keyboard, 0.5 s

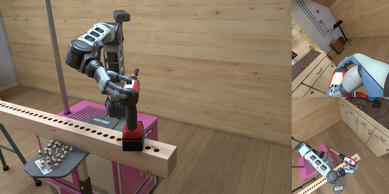R -72 274 740, 91 41 7, -4 27 -96, 55, tips 15 3 105, 20 68 105, 5 74 105, -8 33 51, -17 33 46. Camera 1446, -1 39 92, 100 4 0

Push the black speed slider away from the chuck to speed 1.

> a4 r9 w2 k2 q2 j1 z5 thumb 2 -20 2 index 1 10 1 middle 0 12 1 ring 0 0 1 little 0 0 1
